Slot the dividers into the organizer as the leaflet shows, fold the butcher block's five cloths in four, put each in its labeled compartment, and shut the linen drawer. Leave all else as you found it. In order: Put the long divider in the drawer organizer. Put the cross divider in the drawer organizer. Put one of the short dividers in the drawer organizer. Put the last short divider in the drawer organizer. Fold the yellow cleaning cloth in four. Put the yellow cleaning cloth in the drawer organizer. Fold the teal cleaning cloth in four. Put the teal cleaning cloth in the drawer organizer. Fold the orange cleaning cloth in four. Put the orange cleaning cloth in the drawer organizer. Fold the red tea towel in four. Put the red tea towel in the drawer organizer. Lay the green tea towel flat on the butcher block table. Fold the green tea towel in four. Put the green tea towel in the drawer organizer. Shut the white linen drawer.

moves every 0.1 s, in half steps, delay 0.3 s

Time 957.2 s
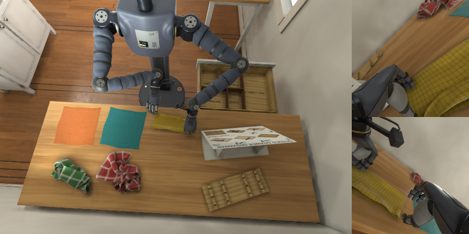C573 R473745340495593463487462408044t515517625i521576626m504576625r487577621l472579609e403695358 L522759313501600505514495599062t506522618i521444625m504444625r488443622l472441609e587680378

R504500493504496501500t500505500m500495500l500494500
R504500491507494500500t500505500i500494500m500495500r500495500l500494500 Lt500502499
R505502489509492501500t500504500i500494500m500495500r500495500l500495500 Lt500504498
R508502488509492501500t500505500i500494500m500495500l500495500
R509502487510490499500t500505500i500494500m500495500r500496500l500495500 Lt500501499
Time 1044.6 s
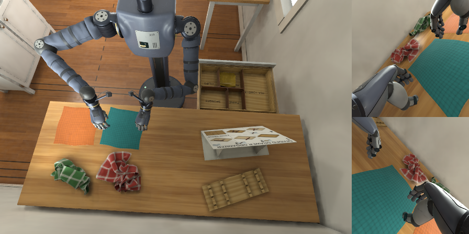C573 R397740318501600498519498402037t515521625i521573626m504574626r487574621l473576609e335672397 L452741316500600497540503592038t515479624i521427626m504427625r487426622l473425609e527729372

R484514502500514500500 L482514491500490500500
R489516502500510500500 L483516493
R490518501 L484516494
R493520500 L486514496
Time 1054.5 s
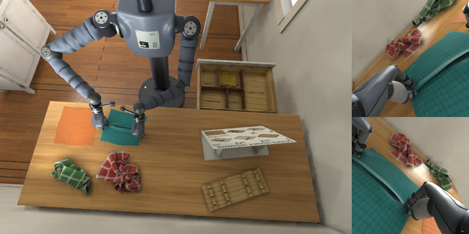C573 R390759317500600497495497400000t515535625i521549625m503550625r487547621l473549609e337681395 L443759305499600500523500597000t515465625i521450625m504451625r487453622l472451609e515729373

Li499505498
Lm500503499
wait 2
R499496502t502518494i499492496 L503498499t501483495i500507498m500503499
R499486502m501495498 L502488501t501483494
R499478502i498491496 L502480501t501483494i499508497
R501476503 L501476503m500503499
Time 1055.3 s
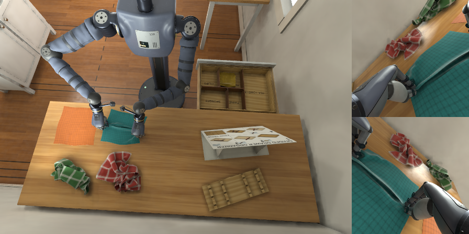C573 R390759317500600497495497400000t515535625i521549625m503550625r487547621l473549609e337681395 L443759305499600500523500597000t515464625i521451625m504451625r487453622l472451609e515729373

R501478503 L501476503
R501478503 L499478502
R499478502i500489496 L500478500
R499480502 L502480501
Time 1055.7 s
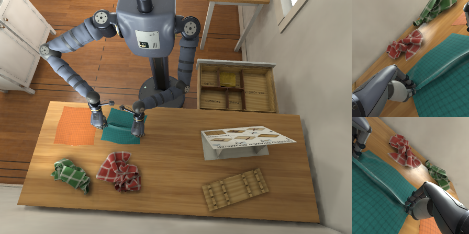C573 R389755317500600498495498400000t514537625i520551626m504549626r487547621l473549609e336679396 L443755305500600500523500597000t515461625i521449626m504452625r487453622l472451609e515728372

R502486501 L502486501
R502494501
L500500500
hold
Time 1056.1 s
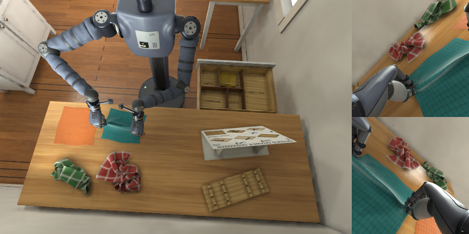C573 R389751317500600498495498400000t514537625i522550626m504549625r487547621l473549609e336677397 L443751305500600500523500597000t515461625i521449626m504452625r487453622l472451609e514727371

hold
hold
hold
R502488501 L503488502
R505476503 L504476505
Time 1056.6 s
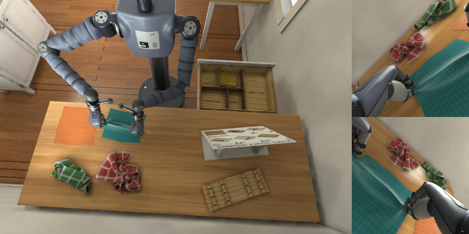C573 R389751317500600498495498400000t514537625i522550626m504549625r487547621l473549609e336677397 L443751305500600500523500597000t515461625i521449626m504452625r487453622l472451609e514727371

R506464506 L506464506
R507460507 L508458506
R511454509e495476504 L513452509
R517450511500498500500e497478501 L518450512500498500500e512488486
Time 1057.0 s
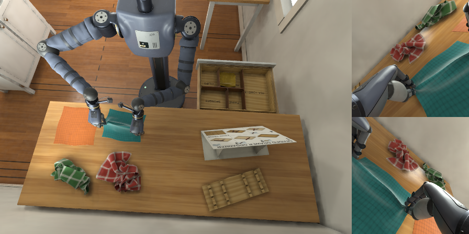C573 R390747318500600497495497400000t514537625i522550626m504549625r487547621l473549609e335676398 L443748306500600500523500597000t515461625i521449626m504452625r487453622l472451609e515726370

R527450513 L529450517500496500500e532478478
R537454517502496501500 L539452524500496500500e551470471
R549460521502494501500 L550460529501496498500e566470474
R556466524500494500500 L560468533501494498500e572470479
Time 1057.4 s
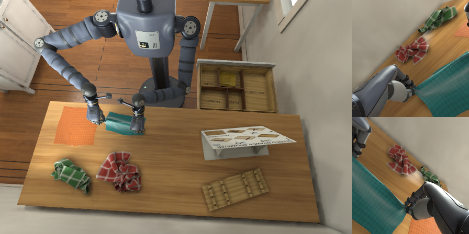C573 R393737320500600497495497400000t514537625i522550626m504549625r487547621l473549609e334673399 L447737308500600500522500598000t515461625i521449626m504452625r487453622l472451609e516725368

R561470524500494500500 L563472535502494501500e578468485
R561474524500494500500 L565474536502494501500e574476494
R563478525500494500500 L566476537503494499500e562490505
R563482525500494500500 L566482537501494498500e553500514
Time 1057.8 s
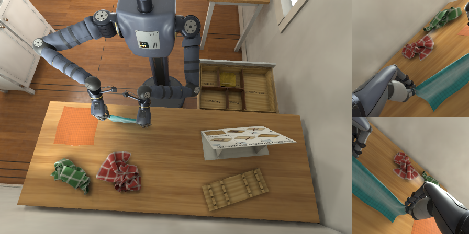C573 R403729324500600497499497400000t514537625i522550626m504549625r487547621l473549609e336670396 L458729315500600499518501598000t515461625i521449626m504452625r487453622l472451609e529718363

R564486526500494500500 L566488537501494498500
R564490526502494501500 L566492537503494499500
R566498527502494501500 L569496537502494501500
R568502529500494500500 L570502535
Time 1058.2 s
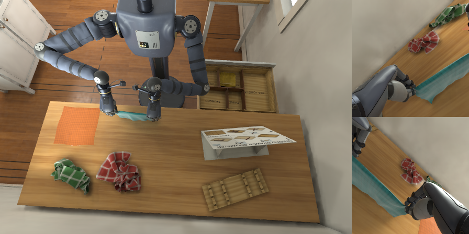C573 R417724330500600497503497400000t514537625i522550626m504549625r487547621l473549609e340669388 L472725323500600499514501599000t515461625i521449626m504452625r487453622l472451609e543716363

R566502527e546502449 L566504535501496498500
R563502525500496500500e547502452 L561502534501496498500
R555502522500496500500e545504458 L556502531500496500500
R549504521e542506463 L550504526
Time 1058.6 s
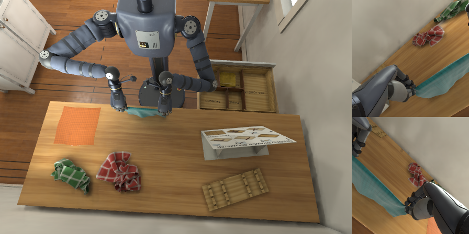C573 R433724336500600497508497400000t514537625i522550626m504549625r487547621l473549609e350670375 L488724331500600500510500600000t515461625i521449626m504452625r487453622l472451609e558717372

R541502518500498500500e536500469 L540502522501498498500
R533502515500496500500 L534500518501498498500e532494521
R524502511 L524502514
R519500508 L518500509500498500500
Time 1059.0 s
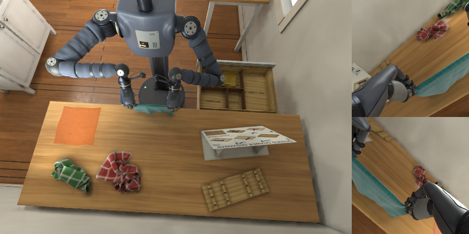C573 R443724340500600497509497400000t514537625i522550626m504549625r487547621l473549609e358671369 L498725337500600500508501600000t515461625i521449626m504452625r487453622l472451609e567717379

L510502507
hold
hold
hold
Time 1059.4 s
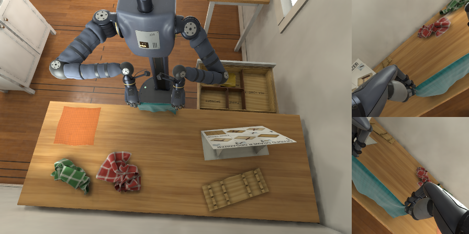C573 R448725342500600497511497401000t514537625i522550626m504549625r487547621l473549609e363671364 L503725339500600500507500600000t515461625i521449626m504452625r487453622l472451609e573715383

hold
hold
hold
hold
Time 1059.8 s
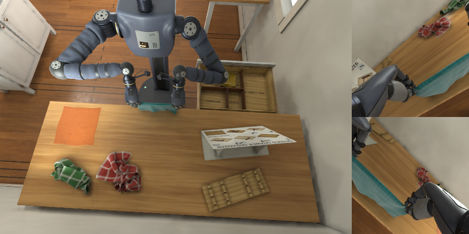C573 R447725342500600497511497401000t514537625i522550626m504549625r487547621l473549609e364671364 L503725339500600500507500600000t515461625i521449626m504452625r487453622l472451609e573715384

hold
hold
hold
hold
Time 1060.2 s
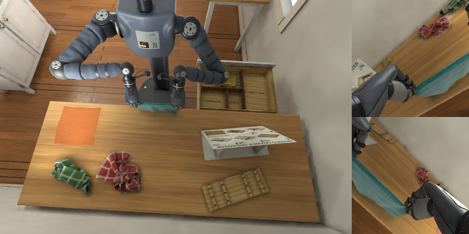C573 R448725342500600497511497401000t514537625i522550626m504549625r487547621l473549609e363671364 L503725339500600500506500600000t515461625i521449626m504452625r487453622l472451609e573715384

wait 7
R499498490 L501490488
R500496476 L500482476
R498496460 L498482460
R496498449 L496486449
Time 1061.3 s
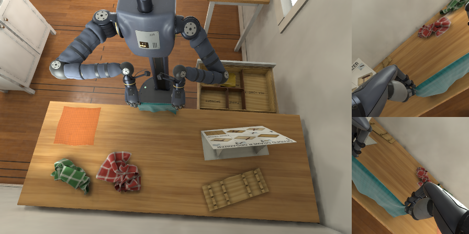C573 R448725342500600497511497401000t514537625i522550626m504549625r487547621l473549609e363671364 L503725339500600500507500600000t515461625i521449626m504452625r487453622l472451609e573715384

R496498437 L496492437
R496500427 L498496428
R496502423 L496500423
R496502423e509498494 L496500423
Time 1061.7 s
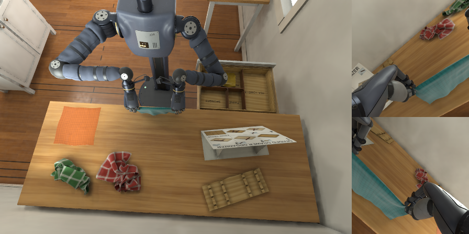C573 R447724333500600497511498401000t514537625i522550626m504549625r487547621l473549609e363670365 L502721330500600500507500600000t515461625i521449626m504452625r487453622l472451609e570714379

R496502423e510494492 L496500423
R495502425e517496490 L497500426
R495504439 L496502437
R497506455 L498502453
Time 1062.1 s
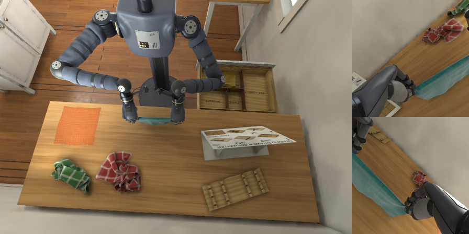C573 R446724316500600498511498401000t514537625i522550626m504549625r487547621l473549609e364671364 L502721314500600501507499600000t515461625i521449626m504452625r487453622l472451609e566712373

R500508471 L500504471
R500510486 L500508486
R500514500 L499516502
R499518512 L500522514
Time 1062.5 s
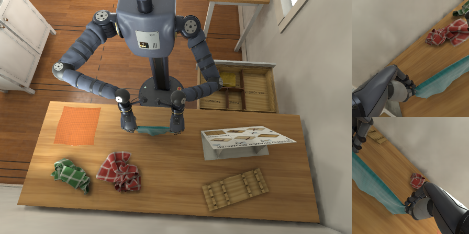C573 R445726304500600498511498401000t514537625i522550626m504549625r487547621l473549609e367670362 L501722301500600501506499600000t515461625i521449626m504452625r487453622l472451609e561710368

R500514517 L502524523
R500508517 L503522528
R500506517 L503522528
R502506516 L503522528
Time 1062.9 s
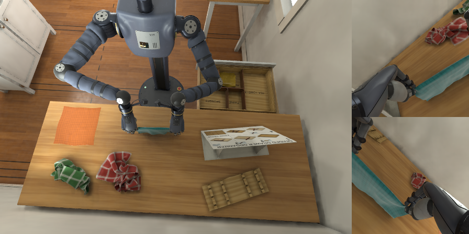C573 R446729305500600497511497401000t514537625i522550626m504549625r487547621l473549609e368672362 L501725302500600500507500600000t515461625i521449626m504452625r487453622l472451609e561711369

R502508516 L501524527
R500508514 L501524527e515506520
R500506514 L503522528
R502506516 L503522528
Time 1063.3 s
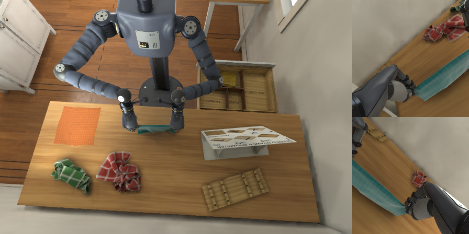C573 R446730308500600497511497401000t514537625i522550626m504549625r487547621l473549609e367674362 L501730308500600500507500600000t515461625i521449626m504452625r487453622l472451609e564714374

R501504510 L500514517
hold
L500500500
hold
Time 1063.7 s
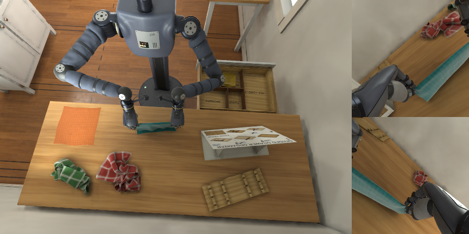C573 R446732311500600497511497401000t514537625i522550626m504549625r487547621l473549609e366674363 L502735314500600500506500600000t515461625i521449626m504452625r487453622l472451609e567716378

hold
hold
hold
hold
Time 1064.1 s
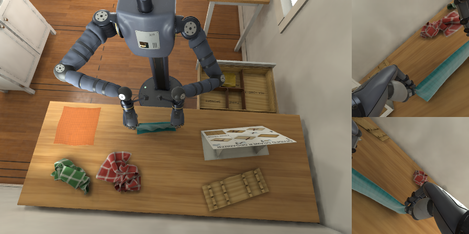C573 R446732311500600497511497401000t514537625i522550626m504549625r487547621l473549609e366675363 L502735314500600500507500600000t515461625i521449626m504452625r487453622l472451609e567716379

hold
hold
hold
hold
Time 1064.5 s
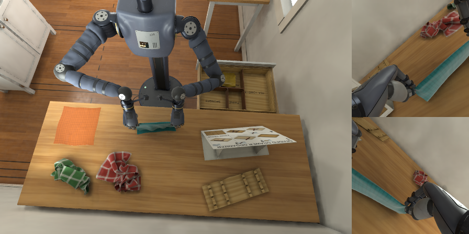C573 R446732311500600497511497401000t514537625i522550626m504549625r487547621l473549609e366674363 L502735314500600500506500600000t515461625i521449626m504452625r487453622l472451609e567716379

hold
hold
hold
R499500494 L500498486
